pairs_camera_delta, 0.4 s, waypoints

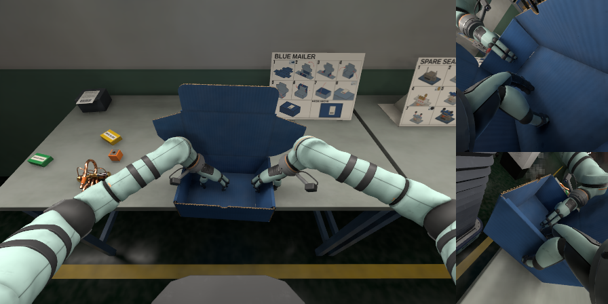R 132 125 617, 8 66 74, -99 -1 12, 30, tips 12 28 104, 18 70 105, 3 70 104. L -51 126 663, 1 66 75, -100 -6 6, 57, tips 13 -5 104, 17 -74 105, 3 -75 105. Base. Head 0 45. Camera 1443, 0 -67 -75

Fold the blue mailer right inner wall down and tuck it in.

R: position x=-1 y=+0 z=+2 rotation rx=+0.0 ry=+0.2 rz=-0.2 grip=-14 thumb thumb_x=+0 thumb_y=+5 thumb_z=-1 index index_x=+0 index_y=-1 index_z=+0 middle middle_x=+0 middle_y=-1 middle_z=+0 | L: position x=-1 y=+7 z=+8 rotation rx=-0.3 ry=-0.6 rz=+0.3 grip=+3 thumb thumb_x=+2 thumb_y=-1 thumb_z=+1 index index_x=+0 index_y=+0 index_z=+0 middle middle_x=-1 middle_y=-9 middle_z=+2 | base forward=+0 left=+0 turn_left=+0.0
